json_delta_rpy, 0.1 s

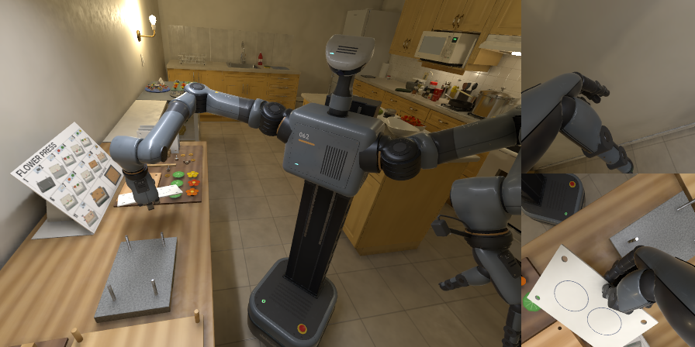R 489 -429 1026, -36 -64 -68, 22 65 -72, 0, tips 21 55 117, 25 68 127, 6 66 126, -13 40 67. L 379 443 1116, -1 0 -100, -50 -87 1, 96, tips 17 13 122, 29 -106 123, 6 -107 125, -18 -107 121. Camera 839 223 1548, -72 -45 -53, -57 82 8

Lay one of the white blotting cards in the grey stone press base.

{"right": {"position": {"x": 10.1, "y": 13.7, "z": -1.8}, "rotation": {"roll": -1.7, "pitch": 0.7, "yaw": 6.1}}}
